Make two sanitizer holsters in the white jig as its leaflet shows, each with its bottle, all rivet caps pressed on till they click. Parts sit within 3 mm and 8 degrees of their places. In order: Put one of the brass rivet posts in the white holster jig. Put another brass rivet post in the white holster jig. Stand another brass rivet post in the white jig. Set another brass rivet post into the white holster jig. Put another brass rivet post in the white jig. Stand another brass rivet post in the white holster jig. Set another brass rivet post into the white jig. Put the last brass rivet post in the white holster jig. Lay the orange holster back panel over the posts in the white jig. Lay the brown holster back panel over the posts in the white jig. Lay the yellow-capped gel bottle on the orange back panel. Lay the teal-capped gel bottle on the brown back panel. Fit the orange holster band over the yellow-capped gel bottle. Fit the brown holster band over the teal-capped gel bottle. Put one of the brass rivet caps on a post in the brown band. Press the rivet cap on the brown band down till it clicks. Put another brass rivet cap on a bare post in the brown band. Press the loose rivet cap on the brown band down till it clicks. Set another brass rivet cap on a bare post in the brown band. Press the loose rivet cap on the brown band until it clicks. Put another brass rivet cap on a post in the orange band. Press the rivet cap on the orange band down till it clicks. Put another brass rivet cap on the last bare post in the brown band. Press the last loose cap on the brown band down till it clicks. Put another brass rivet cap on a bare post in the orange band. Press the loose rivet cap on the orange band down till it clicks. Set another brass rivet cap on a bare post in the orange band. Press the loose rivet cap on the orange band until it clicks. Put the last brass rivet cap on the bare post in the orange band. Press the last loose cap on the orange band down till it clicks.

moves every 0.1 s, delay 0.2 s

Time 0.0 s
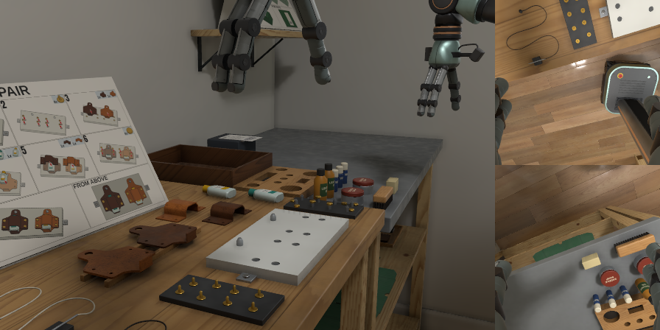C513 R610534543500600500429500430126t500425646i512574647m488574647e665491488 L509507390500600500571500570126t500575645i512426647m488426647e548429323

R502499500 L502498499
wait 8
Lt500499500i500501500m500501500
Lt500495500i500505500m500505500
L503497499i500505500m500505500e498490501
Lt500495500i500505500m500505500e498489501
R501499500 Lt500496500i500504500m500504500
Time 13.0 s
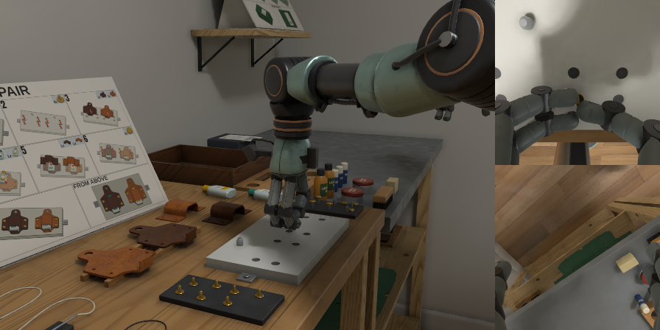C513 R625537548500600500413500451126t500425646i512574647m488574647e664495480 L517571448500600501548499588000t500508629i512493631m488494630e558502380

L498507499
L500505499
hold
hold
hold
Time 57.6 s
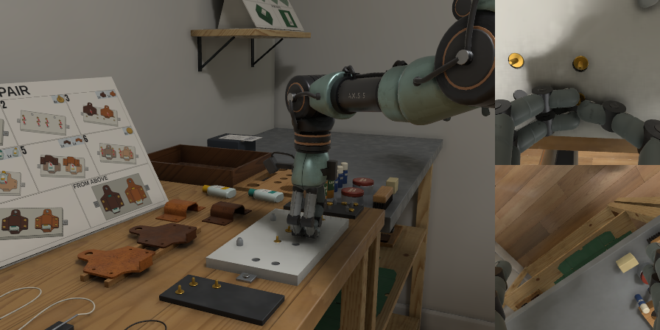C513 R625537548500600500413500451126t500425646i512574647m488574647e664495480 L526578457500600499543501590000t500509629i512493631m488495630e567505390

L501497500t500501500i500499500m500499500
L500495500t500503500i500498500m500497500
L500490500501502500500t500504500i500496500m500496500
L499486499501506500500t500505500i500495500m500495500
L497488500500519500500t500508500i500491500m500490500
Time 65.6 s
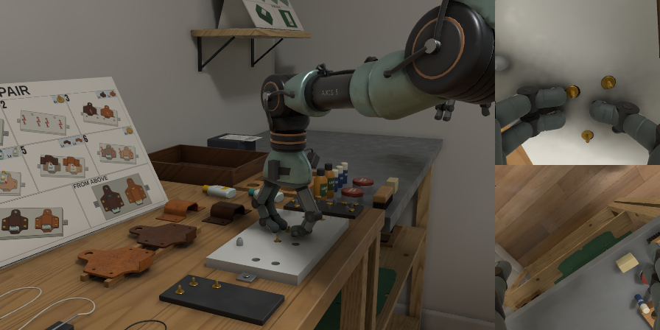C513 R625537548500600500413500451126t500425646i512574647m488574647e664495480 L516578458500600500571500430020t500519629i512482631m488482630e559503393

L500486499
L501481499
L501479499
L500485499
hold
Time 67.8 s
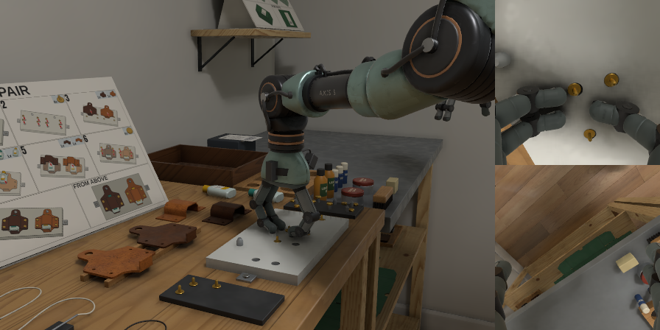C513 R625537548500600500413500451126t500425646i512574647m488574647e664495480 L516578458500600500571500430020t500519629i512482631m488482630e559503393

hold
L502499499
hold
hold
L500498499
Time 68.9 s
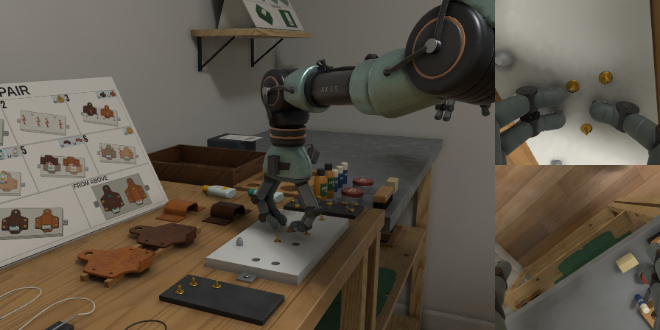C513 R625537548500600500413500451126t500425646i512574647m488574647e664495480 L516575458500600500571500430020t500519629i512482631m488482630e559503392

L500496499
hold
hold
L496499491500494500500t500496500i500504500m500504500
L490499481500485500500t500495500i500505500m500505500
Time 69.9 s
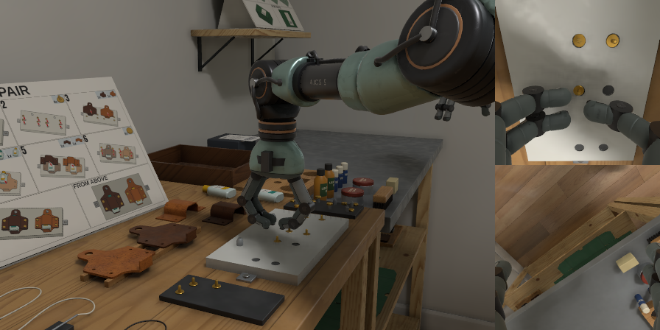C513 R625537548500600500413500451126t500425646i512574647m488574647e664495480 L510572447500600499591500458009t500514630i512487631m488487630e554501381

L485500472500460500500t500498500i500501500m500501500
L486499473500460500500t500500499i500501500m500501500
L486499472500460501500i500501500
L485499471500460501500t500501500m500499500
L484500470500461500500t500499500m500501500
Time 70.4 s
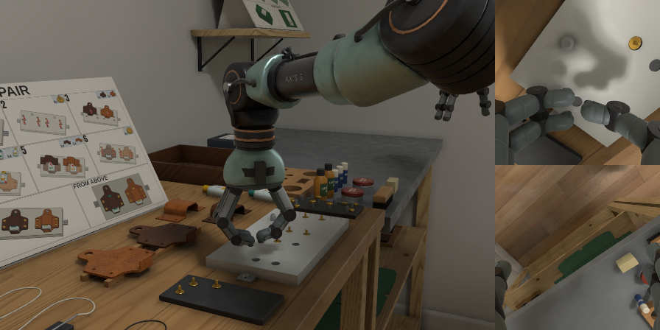C513 R625537548500600500413500451126t500425646i512574647m488574647e664495480 L502572432500600500595500530005t500512629i512490631m488490630e545495368

L482500467500462500500
L483501467500466500500m500501500
L488504476500477500500t500499500
L493506486500488500500t500500501
L498504494500495501500t500500501
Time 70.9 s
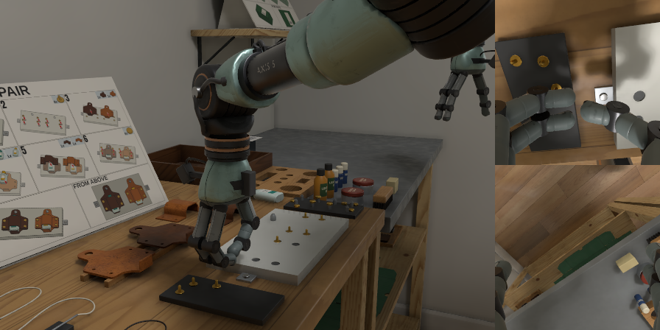C513 R625537548500600500413500451126t500425646i512574647m488574647e664495480 L492573415500600500554500584004t500511629i512490630m488491630e538486356

hold
L502499500
L502499500500500500500
L501499499
hold
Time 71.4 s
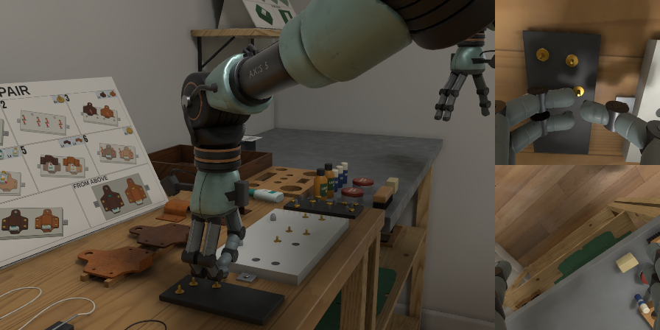C513 R625537548500600500413500451126t500425646i512574647m488574647e664495480 L490575412500600500544500590004t500511630i512490630m488491630e537485355

L501501500
L502504500
L502507500
L502508499
L501507499
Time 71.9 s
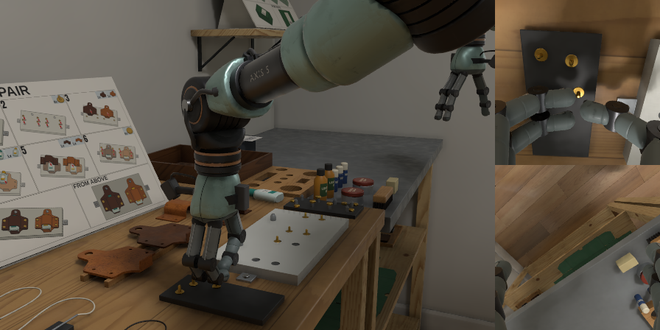C513 R625537548500600500413500451126t500425646i512574647m488574647e664495480 L490576411500600500543500590004t500511630i512490630m488491630e538486355

L501505500
L501503500
hold
hold
hold
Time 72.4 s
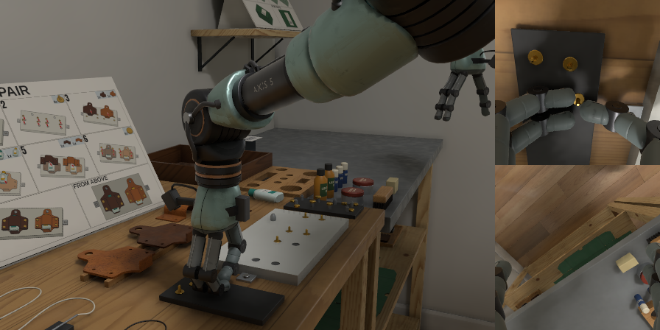C513 R625537548500600500413500451126t500425646i512574647m488574647e664495480 L490580412500600500543500590003t500511629i512490630m488491630e539488358

Lt500495500i500505500m500504500
hold
Li500505500m500505500
Lt500500499i500500499m500499500
hold
Lm500498500
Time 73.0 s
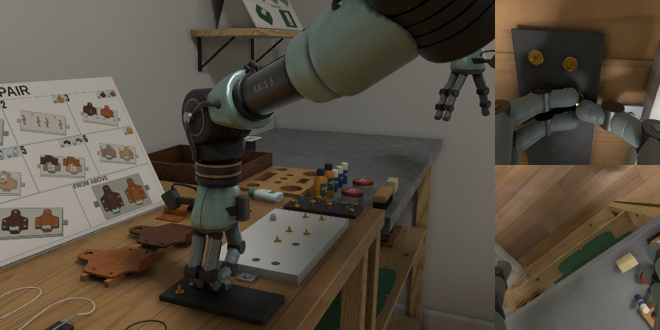C513 R625537548500600500413500451126t500425646i512574647m488574647e664495480 L490580412500600500544500590000t500508630i512493631m488494630e539488358

L501498500t500499500i500502500m500501500
L501496500
L501492499
L502485500i500502499
L506480504
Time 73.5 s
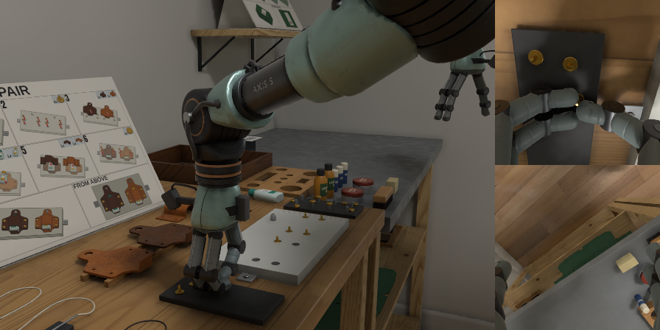C513 R625537548500600500413500451126t500425646i512574647m488574647e664495480 L490579412500600500543500590000t500508629i512493631m488494630e539488357

L514482513
L523487523
L532493533
L537497539
L539499541
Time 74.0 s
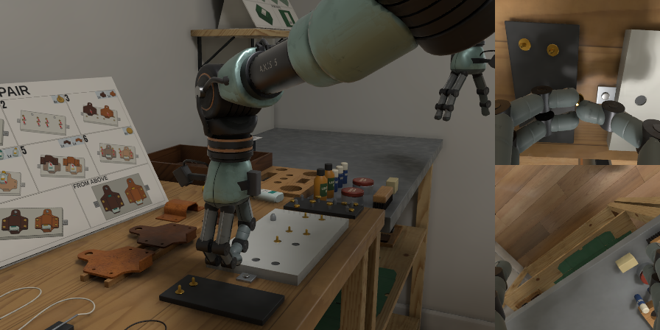C513 R625537548500600500413500451126t500425646i512574647m488574647e664495480 L496572417500600500543500590000t500508629i512493631m488494630e539487355

L539499541
L537500538
L531503531
L520507519
L510508509
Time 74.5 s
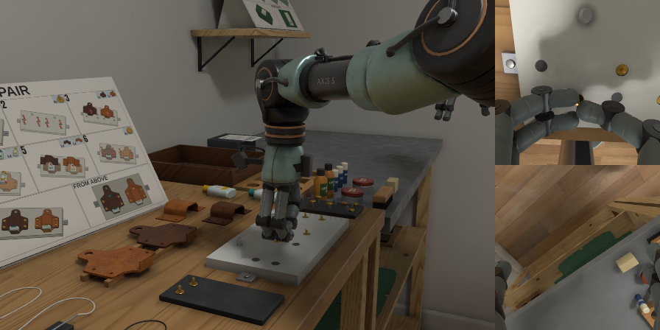C513 R625537548500600500413500451126t500425646i512574647m488574647e664495480 L515572438500600500543501590000t500508629i512493631m488494630e556500371

L503505502
hold
hold
hold
L501502502
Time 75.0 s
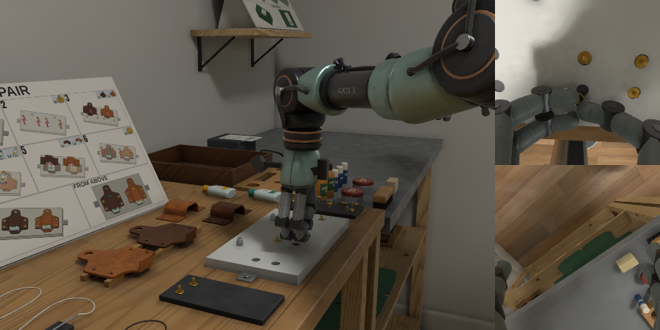C513 R625537548500600500413500451126t500425646i512574647m488574647e664495480 L521575444500600500543501590000t500508629i512493631m488494630e561503377

L500505505
L500506504
L500504501
L501504499
L501503499
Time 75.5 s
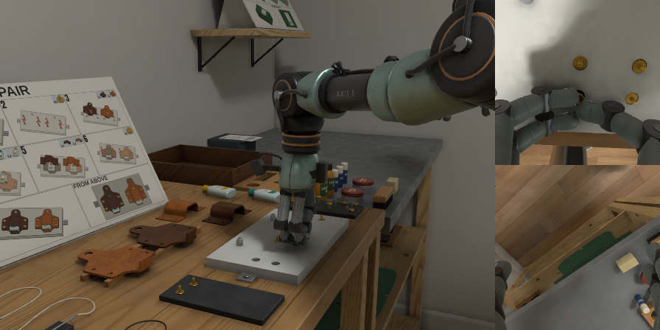C513 R625537548500600500413500451126t500425646i512574647m488574647e664495480 L520576445500600499544501590000t500508629i512493631m488494630e562503379

L501502499
L501500499
hold
hold
hold
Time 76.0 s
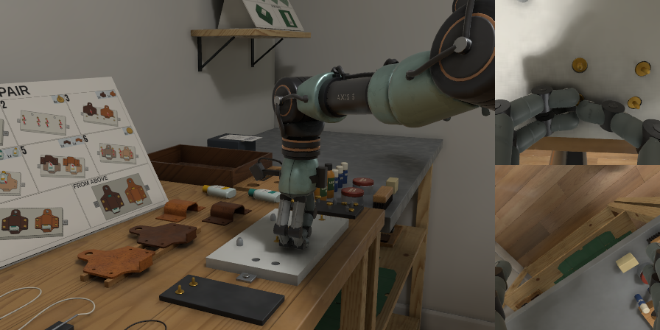C513 R625537548500600500413500451126t500425646i512574647m488574647e664495480 L520578446500600500544500590000t500508629i512493630m488494630e562503379

Li500501500
Lt500501500i500499500m500499500
Lt500503500i500498500m500497500
Li500497500
Li500498500
hold
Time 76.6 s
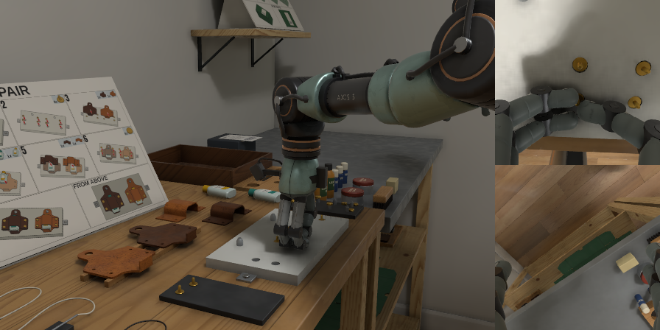C513 R625537548500600500413500451126t500425646i512574647m488574647e664495480 L520578445500600500544500590000t500509629i512492630m488493630e562503379

L501497500
L500495500
L499489498m500499500
L496485494500502500500
L485487485500506500500
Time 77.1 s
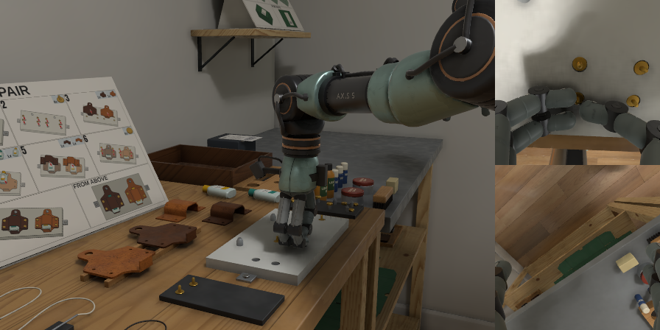C513 R625537548500600500413500451126t500425646i512574647m488574647e664495480 L520577445500600500543501590002t500510629i512491630m488491630e562503379

L473491476500510500500
L465495469500514500500
L462498464500519500500
L460499463500522500500
L461499463500522500500
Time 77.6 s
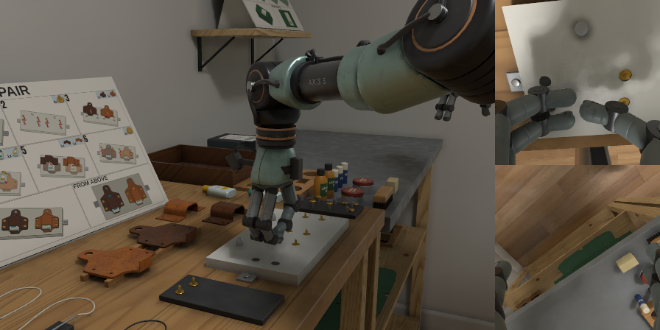C513 R625537548500600500413500451126t500425646i512574647m488574647e664495480 L508572434500600499559501581003t500511629i512491630m488491630e552499370

L461499464500522500500
L462499465500521500500
L465499466500518500500
L468500469500514500500
L478504478500509500500
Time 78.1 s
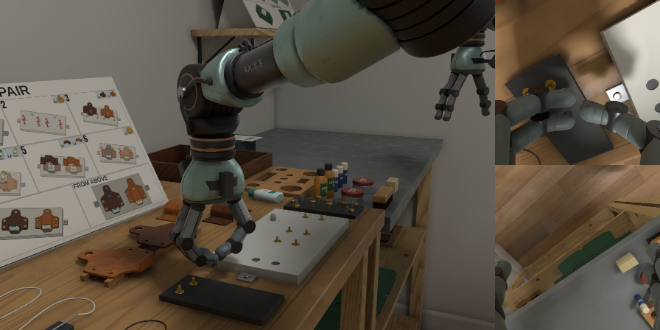C513 R625537548500600500413500451126t500425646i512574647m488574647e664495480 L489572417500600500584500555003t500511629i512491630m488491630e536487359

L488506488500505501500
L496504495500502501500
hold
hold
hold
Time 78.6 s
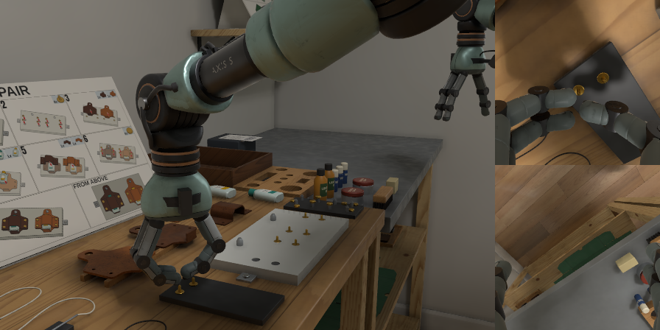C513 R625537548500600500413500451126t500425646i512574647m488574647e664495480 L478575407500600500591500541003t500511629i512491630m488491630e532483358

hold
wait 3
L502498500
hold
hold
L501499499
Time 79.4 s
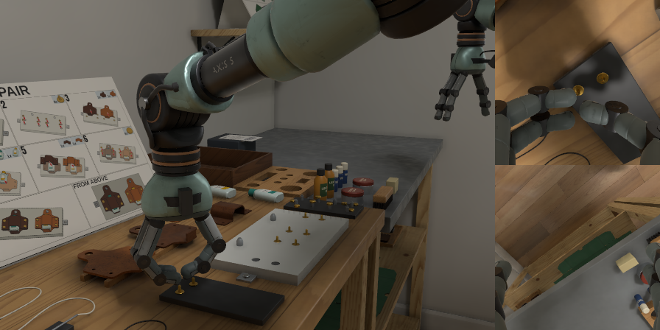C513 R625537548500600500413500451126t500425646i512574647m488574647e664495480 L478575407500600500591500541003t500511629i512491630m488491630e532483358

L501501499
L502505499
L502507499
L502508500
L501507500
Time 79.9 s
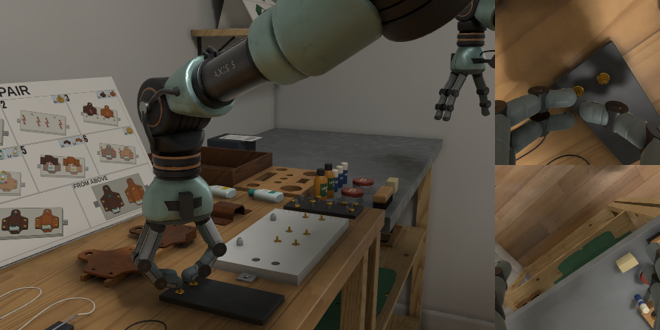C513 R625537548500600500413500451126t500425646i512574647m488574647e664495480 L478576407500600500591500541003t500511629i512491630m488491630e532484359

L501505500
L501502499
hold
hold
Lt500496500i500504500m500504500
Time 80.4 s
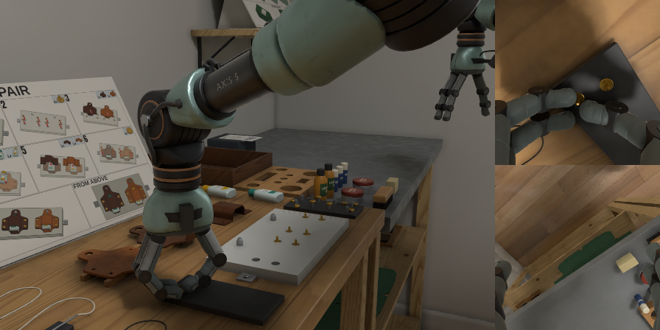C513 R625537548500600500413500451126t500425646i512574647m488574647e664495480 L478580407500600500591500541003t500511629i512491630m488491630e533486361

L501499500t500495500
Li500505500m500504500
Lt500500499i500500499m500499500
L502498499
L501497499
L501494500t500499500i500502500m500501500
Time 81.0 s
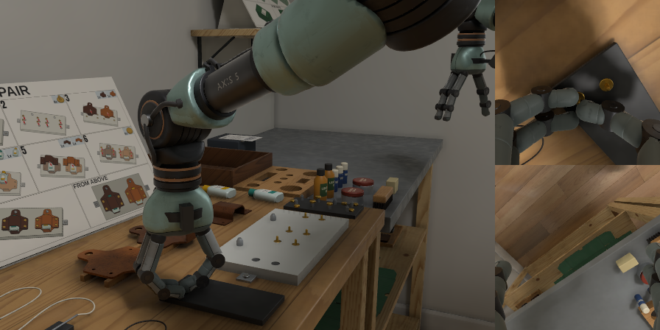C513 R625537548500600500413500451126t500425646i512574647m488574647e664495480 L478580407500600500591500541000t500508629i512493631m488494630e533486361

L502488500
L503483501
L508482505500496500500
L514485511500492500500
L523490517500484500500
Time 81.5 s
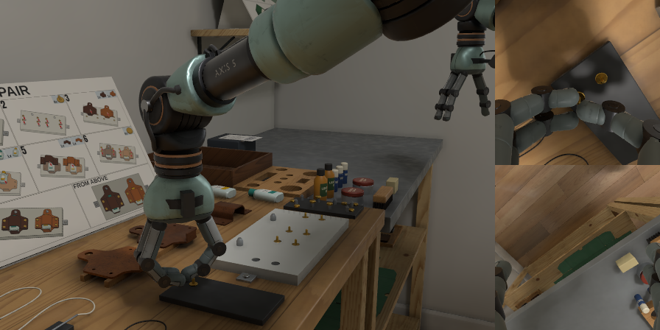C513 R625537548500600500413500451126t500425646i512574647m488574647e664495480 L479575407500600500591501542000t500508630i512493631m488494630e532483358

L531494524501477500500
L537497529500471500500
L539499530500468500500
L536500529500471500500
L531502525500477500500
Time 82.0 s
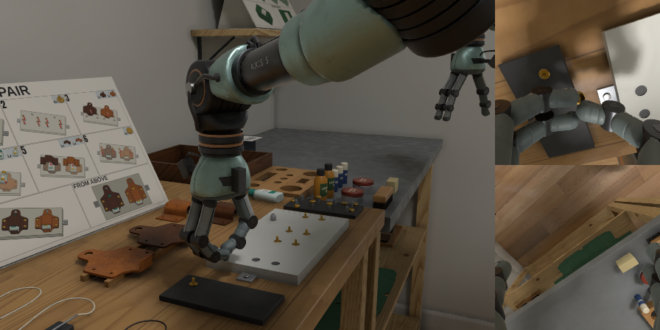C513 R625537548500600500413500451126t500425646i512574647m488574647e664495480 L493571419500600500568501573000t500508630i512493631m488494630e537487358

L520506516500486500500
L511509508501493500500
L505506502
L502501500500500500500
hold
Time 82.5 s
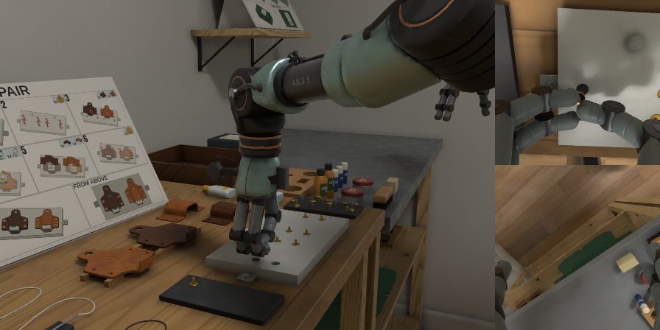C513 R625537548500600500413500451126t500425646i512574647m488574647e664495480 L504574429500600500543500590000t500508630i512493631m488494630e547495364

hold
L501502501
L501506502
L501506502
L501504501
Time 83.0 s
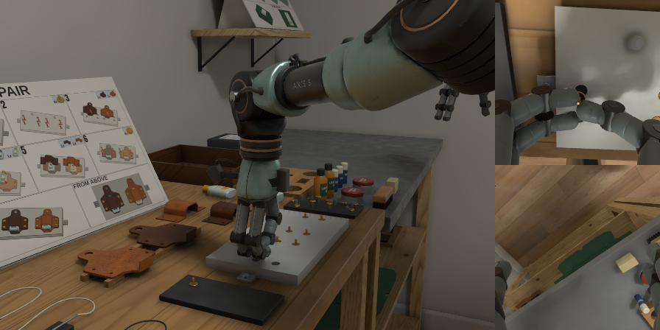C513 R625537548500600500413500451126t500425646i512574647m488574647e664495480 L504576429500600500544500590000t500508630i512493631m488494630e548496365

L501503500
L501503499
hold
hold
hold
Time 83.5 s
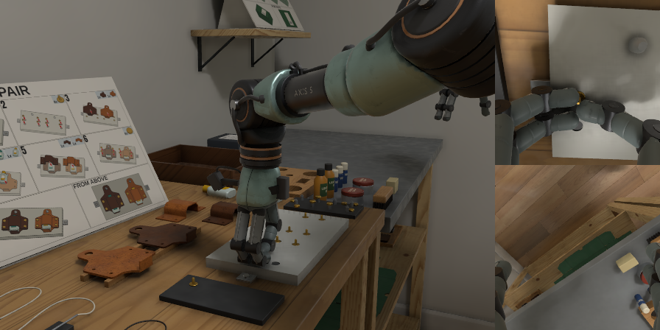C513 R625537548500600500413500451126t500425646i512574647m488574647e664495480 L505578430500600500544500590000t500508630i512493631m488494630e549497367

hold
hold
L500500499
hold
hold
hold
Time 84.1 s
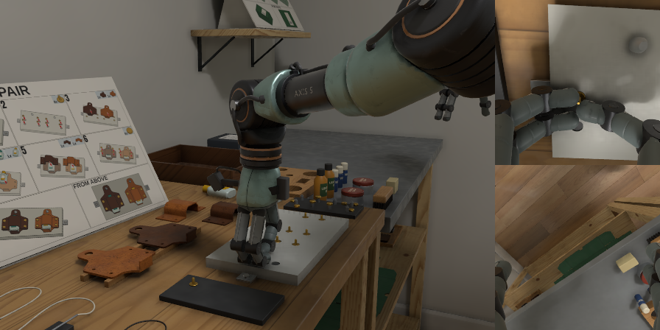C513 R625537548500600500413500451126t500425646i512574647m488574647e664495480 L504578430500600500544500590000t500508629i512493631m488494630e549497367

Lt500499500i500501500
Lt500502500i500498500m500498500
L501500499t500503500i500497500m500497500
hold
hold
L501499499
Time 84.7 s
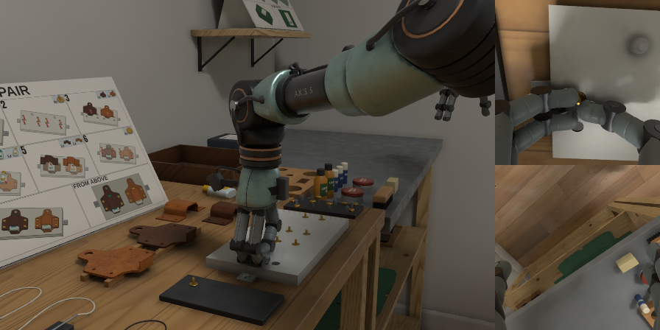C513 R625537548500600500413500451126t500425646i512574647m488574647e664495480 L504578430500600500544500590000t500509629i512492630m488493630e549497367

L501497499
L500493499
L499487499
L494485495m500499500
L487488489
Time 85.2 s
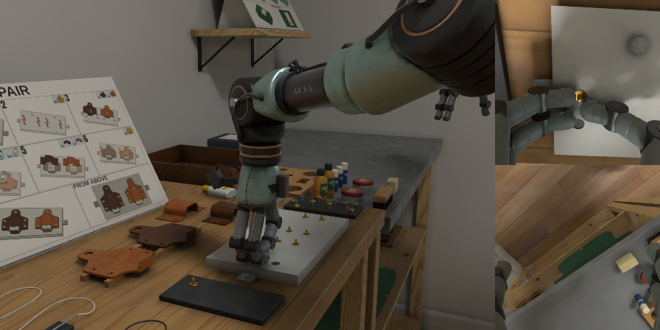C513 R625537548500600500413500451126t500425646i512574647m488574647e664495480 L504577429500600500544500590003t500511629i512490631m488491630e548496366

L477493482
L468496475
L464498472
L466500474
L474502480
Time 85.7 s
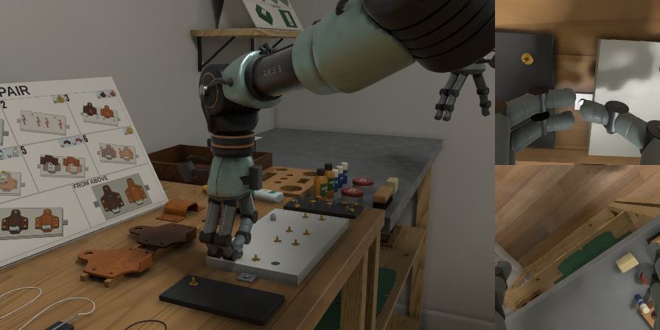C513 R625537548500600500413500451126t500425646i512574647m488574647e664495480 L495573422500600500544500590003t500511629i512490631m488490630e540490361

L485505487
L494505494
hold
hold
hold
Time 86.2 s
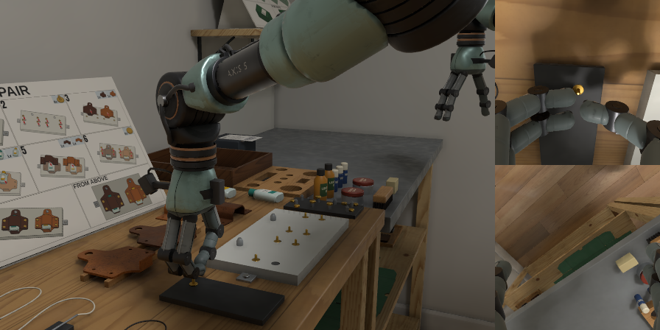C513 R625537548500600500413500451126t500425646i512574647m488574647e664495480 L482575413500600500544500590003t500511629i512490631m488490630e534486360

hold
L502503499
L502507499
L501508500
L501508500
L501506500
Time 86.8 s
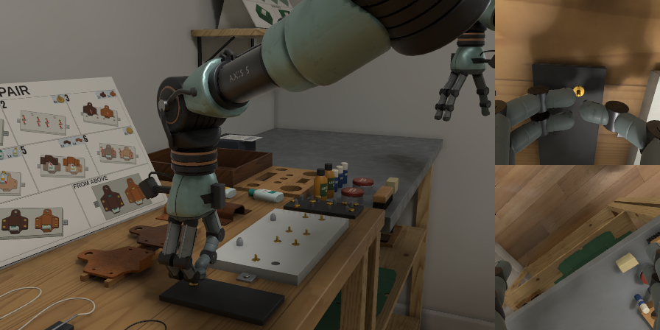C513 R625537548500600500413500451126t500425646i512574647m488574647e664495480 L483576413500600500544500590003t500511629i512490631m488490630e535487361

L501504500
L501501499
hold
hold
hold
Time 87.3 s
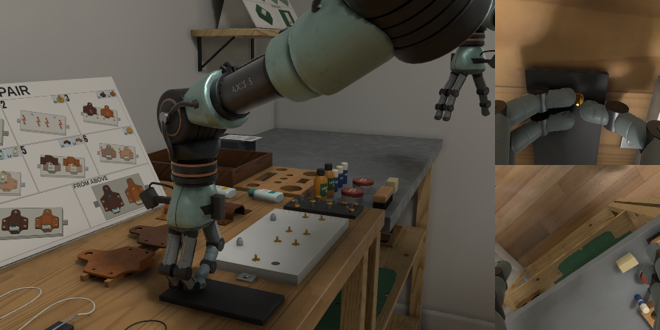C513 R625537548500600500413500451126t500425646i512574647m488574647e664495480 L482580413500600500544500590003t500511629i512490630m488490630e536488364

Lt500495500i500505500m500504500
hold
Li500505500m500504500
Lt500500499i500501499m500499500
Lm500499500
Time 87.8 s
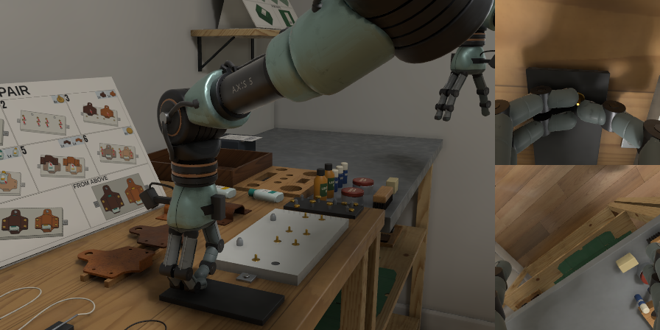C513 R625537548500600500413500451126t500425646i512574647m488574647e664495480 L483580413500600500544500590000t500508629i512492630m488492630e536488363

hold
L501498500
L501496500
L501492500
L502486500
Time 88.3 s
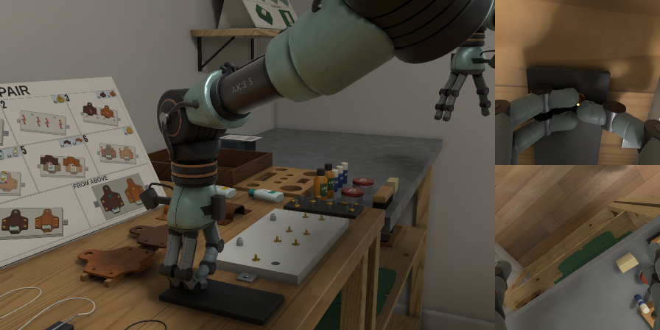C513 R625537548500600500413500451126t500425646i512574647m488574647e664495480 L483580413500600500544500590000t500508629i512493630m488493630e536488363

L505482501
L510483503
L519487507
L529492511
L537495514
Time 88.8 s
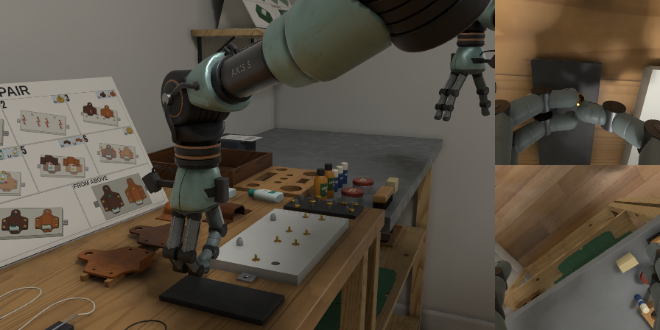C513 R625537548500600500413500451126t500425646i512574647m488574647e664495480 L484574413499600500544500590000t500508629i512493630m488493630e535486359

L543498517
L542500517
L539501515
L530504511
L517508506
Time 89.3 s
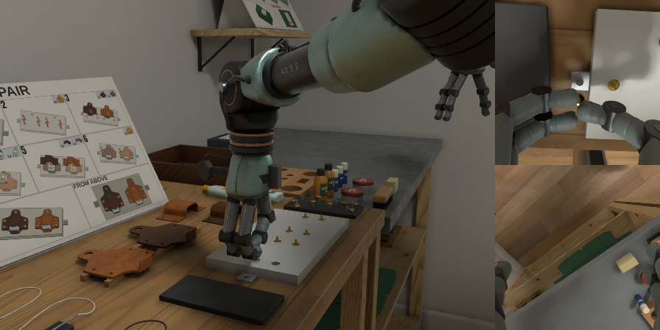C513 R625537548500600500413500451126t500425646i512574647m488574647e664495480 L501572421499600500544500590000t500508629i512493630m488493630e544491357

L508508502500500499500
hold
hold
hold
hold
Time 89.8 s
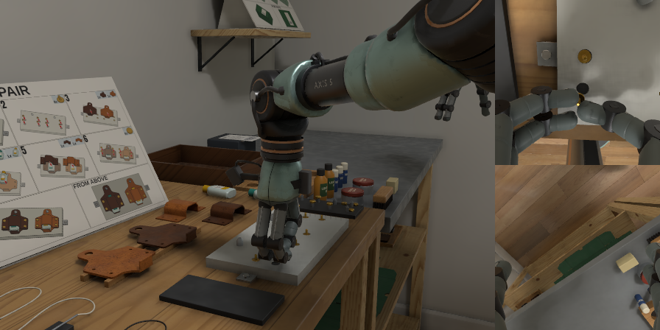C513 R625537548500600500413500451126t500425646i512574647m488574647e664495480 L512575425500600500544500590000t500508629i512493630m488493630e551495359

L500502502
L499505505
L500506504
L500504501
L501503499
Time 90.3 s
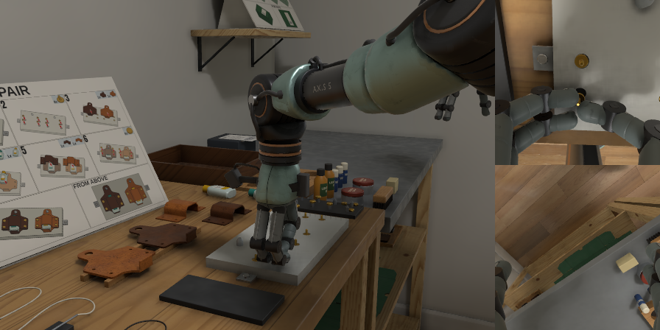C513 R625537548500600500413500451126t500425646i512574647m488574647e664495480 L511576426500600500544500590000t500508629i512493630m488493630e551496361

L501503499
L501502499
hold
hold
hold
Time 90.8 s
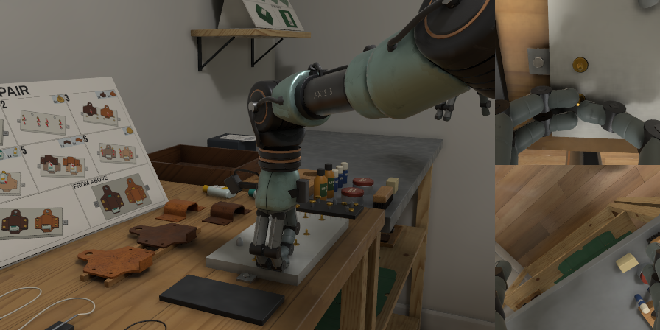C513 R625537548500600500413500451126t500425646i512574647m488574647e664495480 L511578426500600500544500590000t500508629i512493630m488493630e552497362

L501498499
L501497499t500502500i500498500m500498500
L501495500t500503500i500497500m500497500
L501487500t500505500i500495500m500495500
L501479499t500508500i500491500m500491500
L501474499t500507500
L501474499
